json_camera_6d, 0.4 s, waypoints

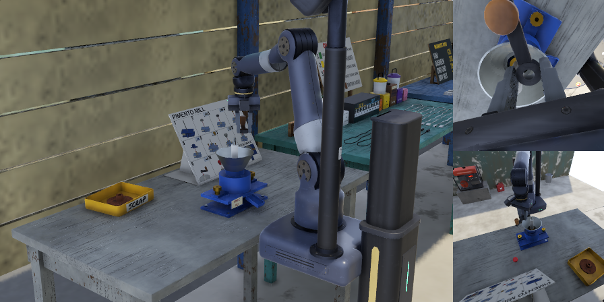R 62 -77 2128, 2 95 30, 100 -3 4, 29. Base. Camera 817, -1 -96 -29
{"arm": {"position": [0.062, -0.077, 2.128], "rotation": [-0.043, -0.300, 0.953, 0.999, -0.029, 0.036], "gripper": 0.029}, "base": [0.000, 0.000, 0.000]}

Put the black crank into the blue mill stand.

{"arm": {"position": [0.028, -0.069, 2.085], "rotation": [-0.046, -0.298, 0.953, 0.999, -0.028, 0.039], "gripper": 0.000}, "base": [0.000, 0.000, 0.000]}
